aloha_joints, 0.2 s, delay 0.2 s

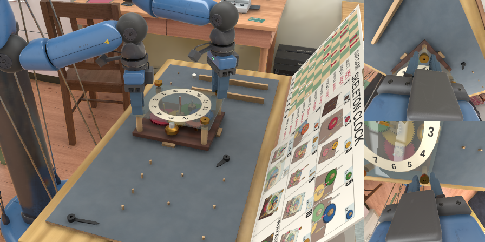R joints -17 2 107 0 -109 -1, 417 -120 104, 0 0 -100, 31 -95 0, 31. L joints -18 36 55 1 -92 54, 608 31 104, 0 0 -100, 59 -81 0, 31. Torso joints 818. Base. Camera 822 -965 685, -26 79 -56, 95 31 0
[-0.311, 0.631, 0.968, 0.013, -1.603, 0.945, 0.33, -0.302, 0.028, 1.864, -0.006, -1.899, -0.015, 0.33, 0.818, 0.000, 0.000, 0.000]

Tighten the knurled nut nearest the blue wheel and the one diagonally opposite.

[-0.312, 0.628, 0.972, 0.009, -1.603, 0.500, 0.00, -0.301, 0.030, 1.861, -0.007, -1.903, 0.456, 0.00, 0.818, 0.000, 0.000, 0.000]
